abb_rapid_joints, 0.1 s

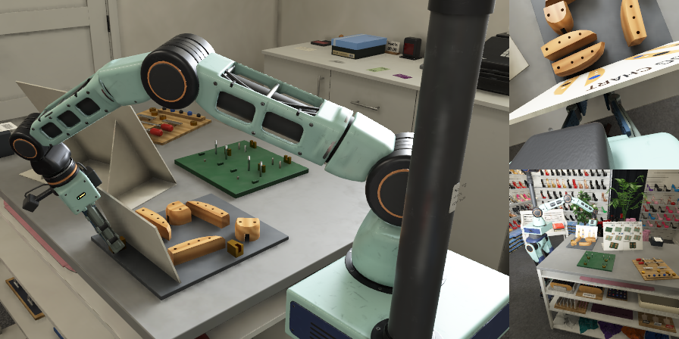R joints -31 64 -9 58 -13 72 127, 599 179 42, -5 -42 -91, -100 10 1, 31. Torso joints 429. Base. Camera -332 624 638, 67 -62 -40, -67 -74 1
MoveAbsJ [-31.5,64.2,-9.4,58.0,-12.9,72.5,127.3], vmax, fine, tool0;
g_MoveTo 30.6;
Set_torso [429.2];
Set_base [0.0,0.0,0.0];

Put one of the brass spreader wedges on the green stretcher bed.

MoveAbsJ [-31.2,64.0,-9.5,58.6,-12.9,72.0,127.1], vmax, fine, tool0;
Set_base [-0.1,-0.2,0.0];
